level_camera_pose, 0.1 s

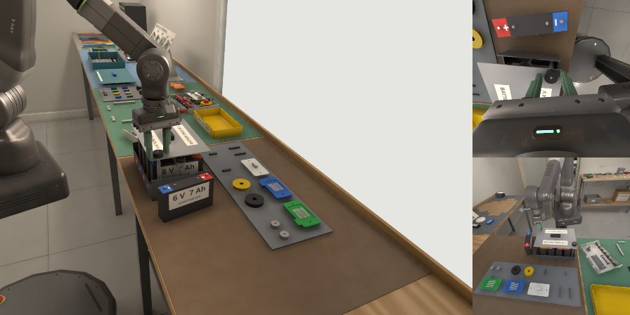R -178 430 797, 0 100 0, -80 0 -60, 37. Base. Camera 1433, 4 48 88, 100 -8 0
R456607449500600500420500440037 B500500500

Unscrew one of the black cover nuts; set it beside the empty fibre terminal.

R456608449500600500401500489037
